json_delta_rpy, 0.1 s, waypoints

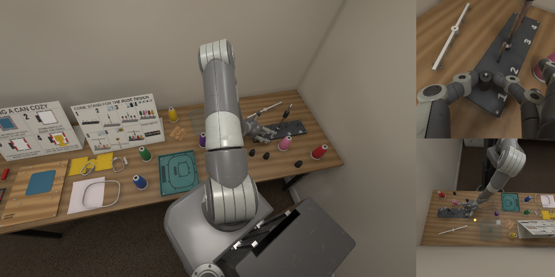R 328 -509 83, 2 -77 -64, -100 -4 2, 22, tips 0 -24 175, 30 95 176, 0 21 177, -30 95 176. Base. Head -36 58. Camera -4 115 980, 43 -31 -85, -59 -81 0

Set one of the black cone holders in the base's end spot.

{"arm": {"position": {"x": -0.8, "y": 0.6, "z": -22.0}, "rotation": {"roll": -0.4, "pitch": 0.2, "yaw": 0.6}, "grip": 0.05, "thumb": {"thumb_x": 0.0, "thumb_y": 7.7, "thumb_z": -2.6}, "index": {"index_x": 0.0, "index_y": 0.9, "index_z": 0.0}, "middle": {"middle_x": 0.0, "middle_y": -8.0, "middle_z": -2.0}, "ring": {"ring_x": 0.0, "ring_y": -0.4, "ring_z": 0.2}}}
